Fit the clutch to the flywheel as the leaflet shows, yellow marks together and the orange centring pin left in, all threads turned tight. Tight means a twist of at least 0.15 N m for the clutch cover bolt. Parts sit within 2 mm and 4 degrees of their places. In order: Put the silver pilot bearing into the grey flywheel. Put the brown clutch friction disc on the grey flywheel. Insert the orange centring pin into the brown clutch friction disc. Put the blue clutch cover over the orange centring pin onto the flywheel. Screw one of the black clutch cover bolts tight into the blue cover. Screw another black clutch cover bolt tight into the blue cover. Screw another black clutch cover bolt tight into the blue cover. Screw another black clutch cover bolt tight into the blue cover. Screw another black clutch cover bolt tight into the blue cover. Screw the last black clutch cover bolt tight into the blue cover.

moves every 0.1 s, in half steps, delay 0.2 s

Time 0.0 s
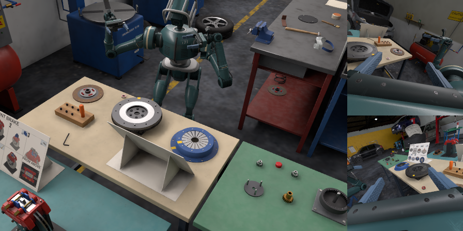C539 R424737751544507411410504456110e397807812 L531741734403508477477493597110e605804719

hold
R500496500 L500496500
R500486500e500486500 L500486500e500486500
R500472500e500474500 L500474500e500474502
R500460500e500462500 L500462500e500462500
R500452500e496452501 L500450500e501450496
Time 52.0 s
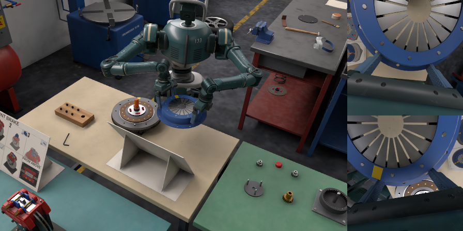C539 R502769609512599490438500421110e423731633 L541768577487599511559498581110e612724610

B478465445
B479466446
B481468450
B483472456
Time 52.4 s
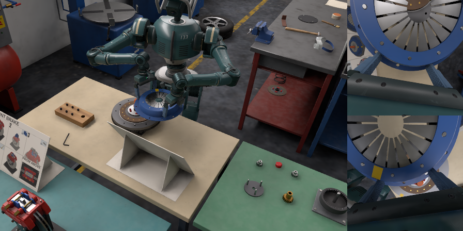C539 R473769625511599488427500432110e400731662 L508768588489599513571498570110e583724609

B485476463
B488481470
B492487479
B496492488
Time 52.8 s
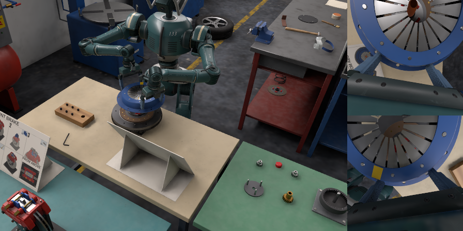C539 R452769642509599487418500442110e384731688 L481768600491599514580498560110e558724611

hold
hold
hold
hold
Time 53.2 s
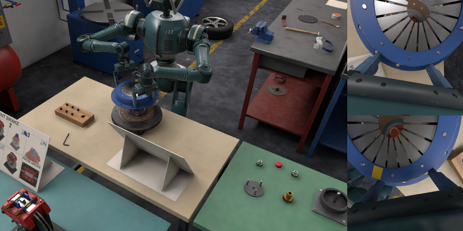C539 R446769648508599487416500446110e380731697 L473768605492599515582498557110e551724613

hold
hold
hold
hold
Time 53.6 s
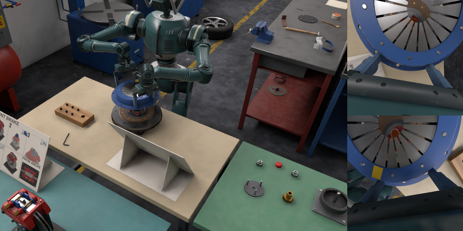C539 R447769648508599487416500446110e380731696 L474768605492599515582498557110e551724613

R521476471 L475484540
R521478471 L475488540
R523484472 L477492539512506514500
R524488470483498491500 L479496539
R526490470 L479498539512504514500
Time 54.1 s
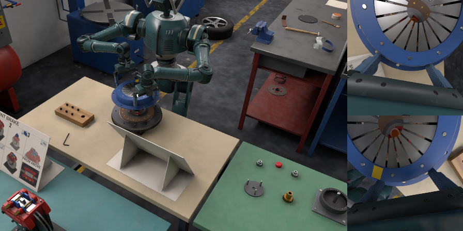C539 R447770648508599487416500446110e380731696 L474769605492599515582498557110e551724613

R526488470485498491500 L479500539
R526486470 L479498539512506514500
R524484470 L477492539512506514500
hold
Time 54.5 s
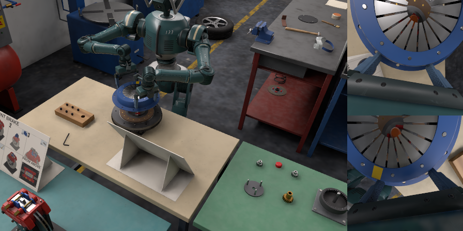C539 R448773647507599488417499445110e381732695 L475772605491598515582499558110e553726613

hold
L473482540
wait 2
R521482473 L473488540
R519494473e500518498 L473500540e496524501
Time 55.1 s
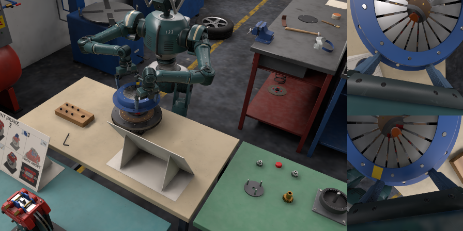C539 R448774647507599488417499445110e382733695 L476773605490598516582499558110e554727613

R519512471e500536498 L473518540e494542501
R519526471e500546498 L473532538e496554501
R519532471e502550500 L473538538e496556501
R521528473e502548500 L473536540e496554501
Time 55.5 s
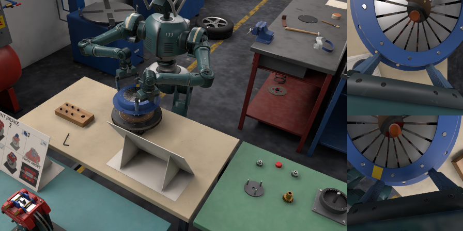C539 R448779647507599488417499445110e381737695 L476778605490598516581499558110e554731613

R521518473e500540498 L473524540e496548501
R519516471e500540498 L473522538e494548501
R519516471e500540498 L473522538e494546501
R519512471e501538496 L473518540e494544501
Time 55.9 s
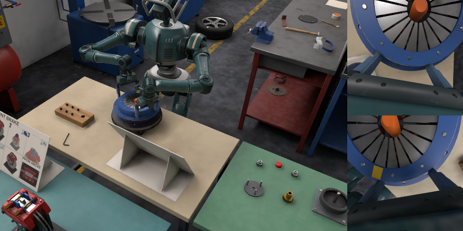C539 R448790647507599488417499445110e381747695 L476789605490598516582499558110e554741613

R519496471e501526494 L473504540e494534499
hold
hold
hold
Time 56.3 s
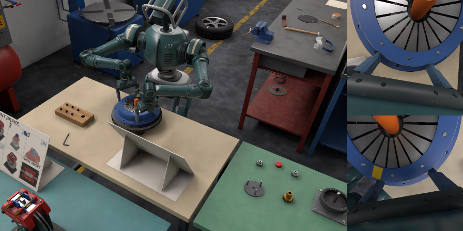C539 R448796647507599488417499445110e381755695 L476795605490598516581499558110e554749613

hold
hold
L473482538512506514500
R519478471484498489500 L471484538
R520480469 L471486538
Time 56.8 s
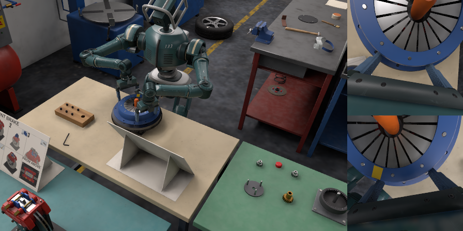C539 R448796647507599488417499445110e381755695 L476795605490598516581499558110e554749613

R519484471 L471490540
R519488471 L471494540
R519490471 L473496540
R519492471 L471498540
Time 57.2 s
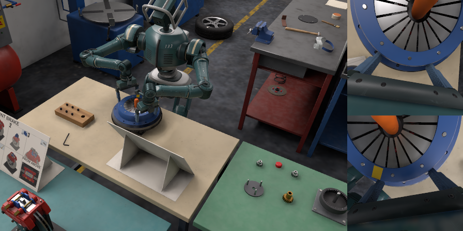C539 R448797647507599488417499444110e381755695 L476796605490598516581499558110e554750613

R519494471 L471502538512506512500
R520490469 L471508538
R520494469 L471512538
R519494471 L469500539
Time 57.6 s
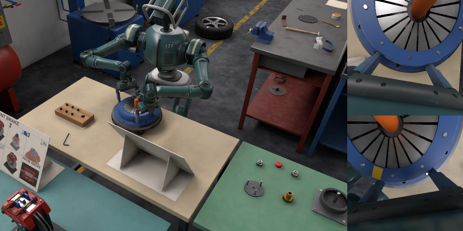C539 R448799647507599487417499444110e381756696 L476798605489598516581500559110e555750614

R519496471 L469502537
R517498471
L469502537510506512500
hold
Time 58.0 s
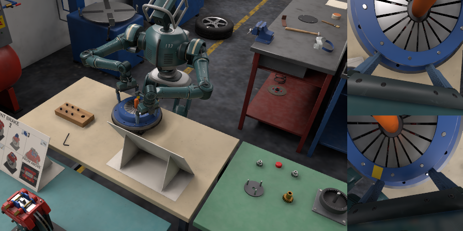C539 R448799647508599487417499444110e381757696 L476799605489598516581499559110e555751614

hold
R503496494 L485502516
R489490514 L499496496
R486464520 L502468490
R491438515 L506440491
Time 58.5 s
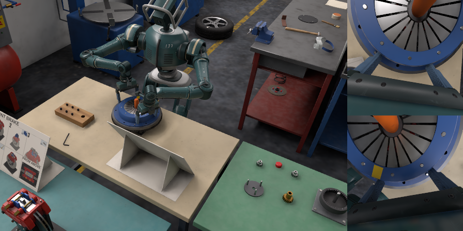C539 R448799647510598485417499444110e380757698 L476799605488598518581499559110e555751614

R499438504 L503438494
R500456500 L503456496
R500478500 L500476500
R500492500
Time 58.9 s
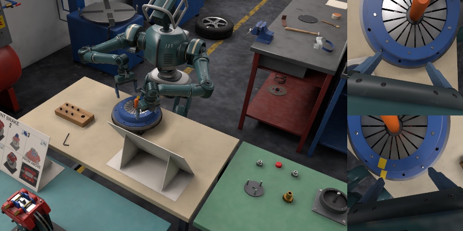C539 R446789650512597481417499444109e378753701 L476790603485597520582501557110e556748613

hold
hold
hold
R494488499500496502460 L504468499500496500500
R486476498500494502460 L511438496498490498500
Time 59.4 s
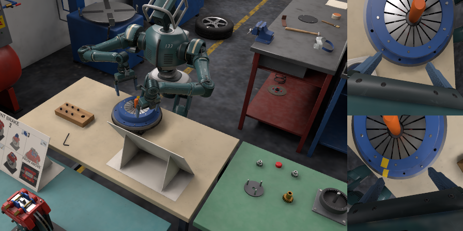C539 R446786650512597481417499444109e378751700 L476787603485597521582501557110e556747613

R474476496499488504460 L524434490497478493500
R465488492501482504460 L535456486497468491500
R461498491501478506460 L540474483495462491500
R459500491501478506460 L539486485495462491500
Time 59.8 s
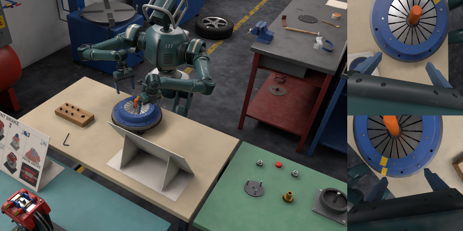C539 R443783649511598481420498440086e377749701 L479777602485597519578500563110e557742613

R457502490501478506460 L539492485495462491500
R457504490501478506466 L540496483495462491500
R459506491501478506500 L540498483495462493500
R457506492501478506500 L540498483495460495500
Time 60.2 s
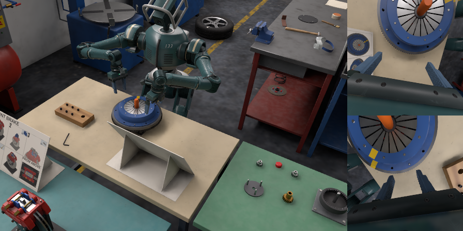C539 R435783647510598484431495428050e375749705 L487773599487598511557498582110e564739614

R457506492501478506500 L539498485495462495500
R457506490501478506500 L539496485495462495500
R459506491503478505500 L539496485495462495500
R459506491503478505500 L540496483494460497500
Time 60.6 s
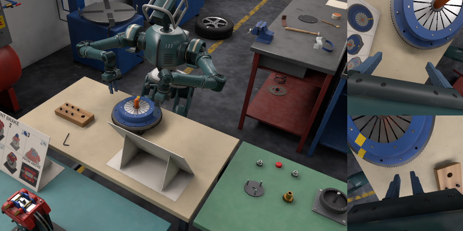C539 R425784645509599486444493418025e373748709 L495773595488599504531500595110e571738615

R459506491501478504500 L539498485494462499500
R459506491501478506500 L537496484494462499500
R457506492501478506500 L540496483494460499500
R457504492501480504500 L540496483494462499500
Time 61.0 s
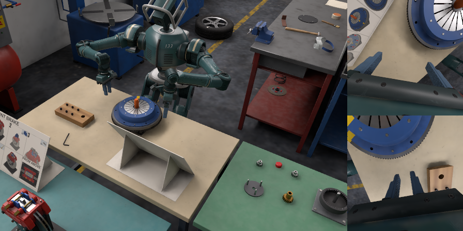C539 R417785643507599489458493409025e372748711 L504772592490599497504503600110e578738617

R457504490501478504500 L539496485494462501500e530494513
R459504491501478504500 L539496485494462501500e532492516
R459506491501478504500 L540498483494462501500
R459506491503478505500 L539498485492462501500
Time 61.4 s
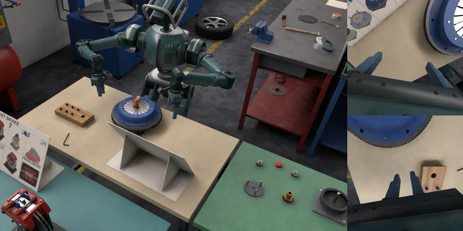C539 R408786642506599491474493404025e372747713 L512771588491599490475508597110e584737620

R457504490503478505500 L539496485491460503500
R459504491501478504500 L539496485493462505500
R457504492501478504500 L539496485493462505500
R457506490503478505500 L540496483493462505500
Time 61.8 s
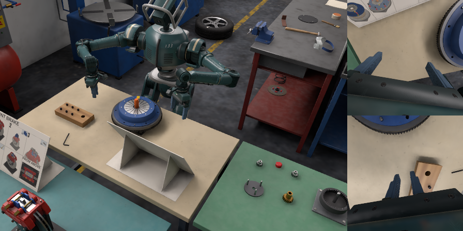C539 R399787640504600494490494401025e372747713 L520771585494598482449512585110e590736623

R459506491504478503500 L537496484493462507500
R459506491502478502500 L540496483491462507500
R459506491501478504500 L539496485491462507500
R459506491503478505500 L539496485493464507500
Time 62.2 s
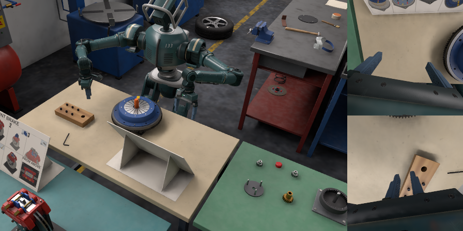C539 R390789638503600496507496400025e372747713 L528770581495597476427513567110e596737627

R459512491504478503500 L539496485492464509500
R459522491504478503500 L540496483490464510500
R465536494502482502500 L539496485490464510500
R472546495502486502500 L539496485490464510500
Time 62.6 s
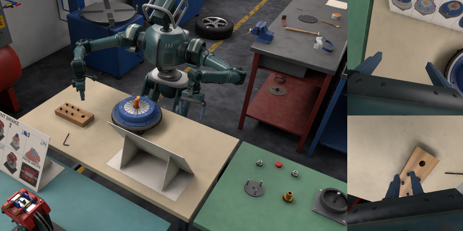C539 R381790636501600499523498403025e372746711 L537769578497595469411511544110e601737631

R482548497502492502500 L539496485490464510500
R494542497500496500500 L537496484492464511500
R498532500 L533496487492470511500
R500522500 L526496490494478509500
